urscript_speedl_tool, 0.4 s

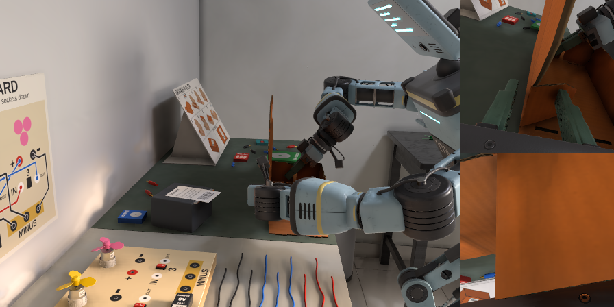R 190 422 1303, -65 75 8, -12 0 -99, 3. L 117 396 1089, 12 21 97, 99 -3 -12, 45. Base. Camera 1232, 0 26 96, 100 -1 0

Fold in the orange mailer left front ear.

speedl(in_tool([0.000, 0.000, 0.000, 0.00, 0.00, 0.00]), a=5) # right
rq_move(255) # right
speedl(in_tool([-0.023, 0.016, -0.105, 0.01, -0.25, 0.00]), a=5) # left
rq_move(151) # left
set_base([0.000, 0.000, 0.000])
